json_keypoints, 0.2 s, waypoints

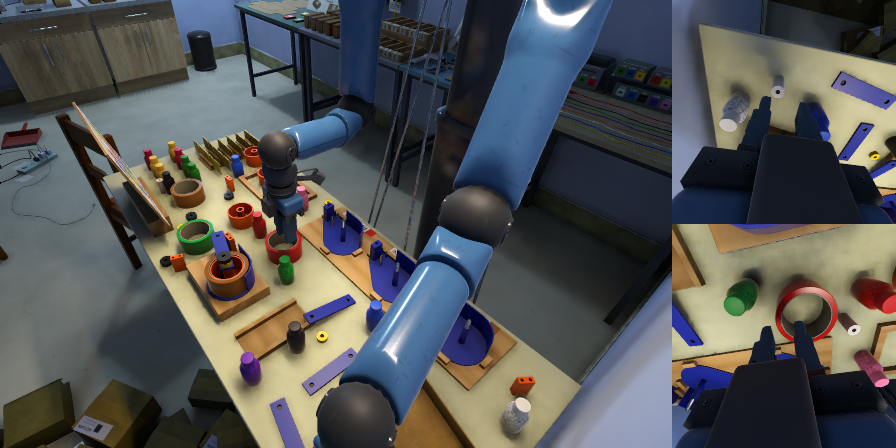R 378 -111 88, 0 -1 -100, 0 -100 1, 26. L 590 375 83, 0 -1 -100, 0 -100 1, 32. Base. Camera 698 482 694, -47 -59 -66, -78 62 0
{"right": {"points": [377.9, -110.1, 208.4, 378.2, -88.0, 88.2, 378.3, -134.2, 88.6]}, "left": {"points": [589.8, 375.4, 203.5, 589.7, 348.5, 83.6, 589.6, 400.9, 83.3]}, "base": [0.0, 0.0, 0.000]}

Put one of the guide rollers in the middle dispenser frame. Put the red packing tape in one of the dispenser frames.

{"right": {"points": [371.2, -104.4, 192.7, 371.6, -81.3, 72.7, 371.5, -127.6, 72.7]}, "left": {"points": [597.5, 383.2, 192.4, 597.5, 357.1, 72.4, 597.5, 409.4, 72.4]}, "base": [-0.1, -0.1, 0.000]}
